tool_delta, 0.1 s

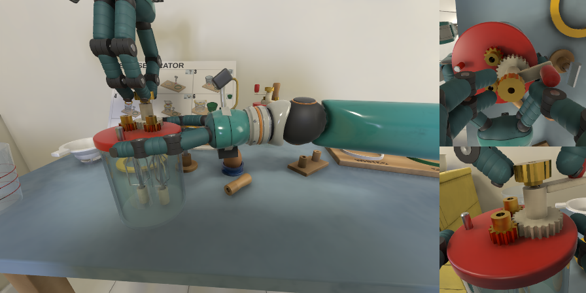R -106 73 219, -99 7 -11, -11 10 99, 105, tips 0 -63 146, 12 60 147, -12 57 147. L -111 8 243, 1 100 -3, 3 3 100, 30, tips 0 24 145, 12 -23 147, -12 -23 146. Base. Head -6 22. Camera 199, 0 38 93, 100 0 0

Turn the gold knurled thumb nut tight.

R500500500500500500485t500516502i500491501m500489501 L501499500499498441501t500501500i500500500m500500500
